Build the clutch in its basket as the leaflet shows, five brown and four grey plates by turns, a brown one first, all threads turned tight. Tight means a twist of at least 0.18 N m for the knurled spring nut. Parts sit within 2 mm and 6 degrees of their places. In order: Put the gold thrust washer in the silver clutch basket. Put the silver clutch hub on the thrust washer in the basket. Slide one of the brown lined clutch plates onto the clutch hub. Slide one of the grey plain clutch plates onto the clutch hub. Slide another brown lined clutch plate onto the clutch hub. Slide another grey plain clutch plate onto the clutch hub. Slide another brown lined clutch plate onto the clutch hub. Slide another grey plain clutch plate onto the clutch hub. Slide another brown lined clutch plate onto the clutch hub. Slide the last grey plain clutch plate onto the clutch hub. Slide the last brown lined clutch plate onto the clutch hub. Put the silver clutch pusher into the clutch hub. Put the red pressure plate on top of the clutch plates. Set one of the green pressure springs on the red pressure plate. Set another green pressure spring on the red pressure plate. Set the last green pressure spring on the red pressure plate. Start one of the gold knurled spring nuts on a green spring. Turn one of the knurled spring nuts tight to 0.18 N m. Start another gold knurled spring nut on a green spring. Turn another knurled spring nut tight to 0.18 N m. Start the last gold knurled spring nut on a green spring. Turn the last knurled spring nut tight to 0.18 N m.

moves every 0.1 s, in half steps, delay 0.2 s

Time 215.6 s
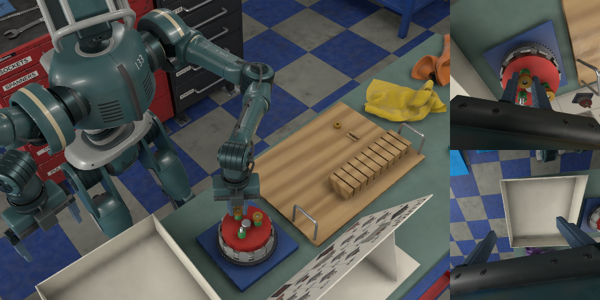C547 R398711388501600499568500573110e329671415 L493761433500600500598500482024e509713506

L500500500500612500500e500496500
L500500500500612500500
L499500498500610500500
L500500500500610500500e499496498
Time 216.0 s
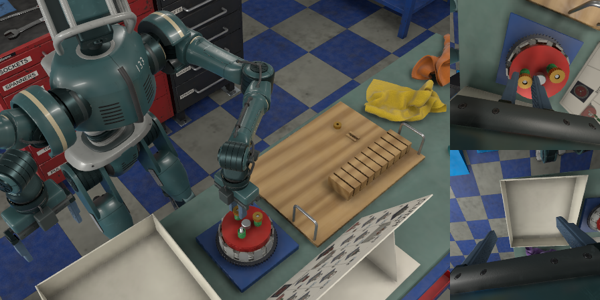C547 R398710388501600499568500573110e329671415 L493761433500600500554500416024e509712506

L500500500500610500500
L500500500500612500500
L500500500500612500500e499496498
L500500500500612500500
